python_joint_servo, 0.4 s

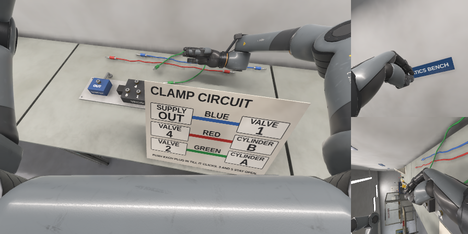R joints 84 44 -119 57 -131 -73 0, 603 -53 184, -39 82 41, 68 56 -47, 0, tips 17 41 123, 24 55 125, 6 53 124, -13 40 66. L joints 84 45 -31 106 36 -89 69, 617 53 609, 61 -28 -74, -79 -15 -59, 0, tips 17 -43 122, 24 -56 124, 6 -52 124, -13 -41 62. Torso joints 683. Base. Head 0 62. Camera 111 -6 559, 47 0 -88, 0 -100 0
right.servo_j([1.470, 0.770, -2.080, 0.995, -2.284, -1.274, -0.006])
right.gripper.move(0.000)
right.move_thumb(0.017, 0.041, 0.123)
right.move_index(0.024, 0.055, 0.125)
right.move_middle(0.006, 0.053, 0.124)
right.move_ring(-0.013, 0.040, 0.066)
left.servo_j([1.474, 0.786, -0.533, 1.851, 0.633, -1.553, 1.201])
left.gripper.move(0.000)
left.move_thumb(0.017, -0.043, 0.122)
left.move_index(0.024, -0.056, 0.124)
left.move_middle(0.006, -0.052, 0.124)
left.move_ring(-0.013, -0.041, 0.062)
torso.move(0.683)
base.move(0.000, 0.000, 0.000)
head.move(0.000, 1.081)

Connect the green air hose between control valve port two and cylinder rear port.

right.servo_j([1.471, 0.771, -2.082, 0.997, -2.283, -1.271, 0.000])
right.gripper.move(0.033)
right.move_thumb(0.017, 0.022, 0.124)
right.move_index(0.025, 0.072, 0.125)
right.move_middle(0.006, 0.071, 0.124)
left.servo_j([1.466, 0.788, -0.526, 1.855, 0.630, -1.547, 1.209])
left.move_thumb(0.018, -0.052, 0.119)
left.move_index(0.024, -0.049, 0.122)
left.move_middle(0.006, -0.046, 0.121)
left.move_ring(-0.013, -0.040, 0.065)
base.move(0.000, 0.000, 0.001)
